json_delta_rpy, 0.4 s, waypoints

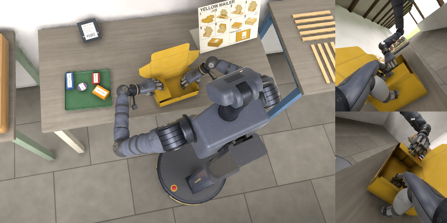R 411 -101 16, 1 3 -100, 7 100 3, 73, tips 15 3 124, 21 91 125, 4 91 125, -13 91 122, -27 92 108. L 425 116 84, -3 -53 -84, 6 84 -53, 46, tips 15 -18 124, 21 -78 125, 4 -80 125, -12 -75 122, -28 -77 109. Base. Camera -159 426 1534, 29 -20 -94, -42 -90 6

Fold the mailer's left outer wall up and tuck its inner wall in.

{"right": {"position": {"x": -0.9, "y": -2.1, "z": -8.2}, "rotation": {"roll": -1.5, "pitch": 0.7, "yaw": 0.0}, "grip": 0.77, "thumb": {"thumb_x": 0.0, "thumb_y": 0.8, "thumb_z": -0.2}, "index": {"index_x": 0.0, "index_y": -0.1, "index_z": 0.0}, "middle": {"middle_x": -0.2, "middle_y": 1.9, "middle_z": 1.4}, "ring": {"ring_x": 0.0, "ring_y": 0.2, "ring_z": 0.0}, "little": {"little_x": -0.1, "little_y": 0.2, "little_z": 0.3}}, "left": {"position": {"x": 0.5, "y": -3.9, "z": -17.1}, "rotation": {"roll": 15.5, "pitch": -0.9, "yaw": -0.1}, "grip": 0.53, "thumb": {"thumb_x": 0.1, "thumb_y": 4.1, "thumb_z": 0.0}, "index": {"index_x": 0.0, "index_y": -1.0, "index_z": 0.0}, "middle": {"middle_x": 0.0, "middle_y": -0.2, "middle_z": -0.1}, "ring": {"ring_x": 0.0, "ring_y": -5.8, "ring_z": 0.0}, "little": {"little_x": -0.1, "little_y": -5.6, "little_z": 0.0}}}
